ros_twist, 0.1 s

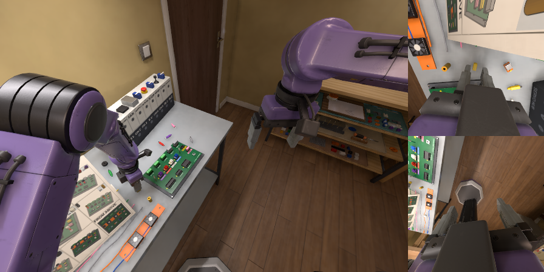R 382 -186 1241, 0 0 -100, 0 -100 0, 94. L 442 270 911, -9 10 -99, 74 67 0, 26. Base. Camera 129 -4 1545, 68 -3 -74, -5 -100 0

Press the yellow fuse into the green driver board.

right_twist: {linear: {x: 0.000, y: 0.000, z: 0.000}, angular: {x: 0.00, y: 0.00, z: 0.00}}
right_gripper: {position: 0.094}
left_twist: {linear: {x: -0.009, y: -0.005, z: -0.046}, angular: {x: 0.00, y: 0.00, z: -0.09}}
left_gripper: {position: 0.026}
cmd_vel: {linear: {x: 0.000, y: 0.000}, angular: {z: 0.00}}
